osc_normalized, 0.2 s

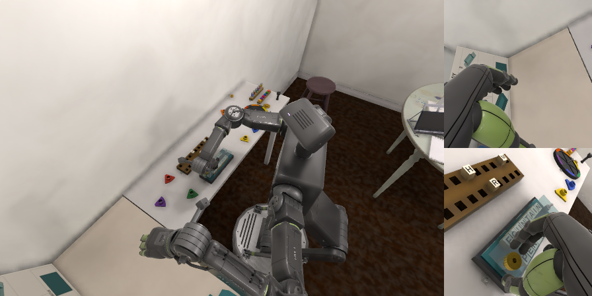R 431 18 65, 1 1 -100, 0 -100 -1, 36, tips 15 22 124, 24 72 125, 6 73 125, -10 40 66, -21 39 60. L 349 491 380, 0 0 -100, -100 0 0, 96, tips 15 12 123, 21 -106 124, 4 -106 125, -13 -107 122, -28 -104 102. Base. Camera 131 643 1087, 21 -60 -77, -94 -33 0

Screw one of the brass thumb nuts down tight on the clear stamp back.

[0.005, -0.003, 0.001, -0.002, -0.007, 0.692, 0.26, 0.000, 0.000, 0.000, 0.000, 0.000, 0.000, 0.000, 0.000, 0.000, 0.000, 0.000, 0.000, 0.000, 0.000, 0.000, -0.001, -0.002, 0.001, 0.000, 0.000, 0.000, -1.00, 0.000, 0.000, 0.000, 0.000, 0.000, 0.000, 0.000, 0.000, 0.000, 0.000, 0.000, 0.000, 0.000, 0.000, 0.000, 0.000, 0.000, 0.000]
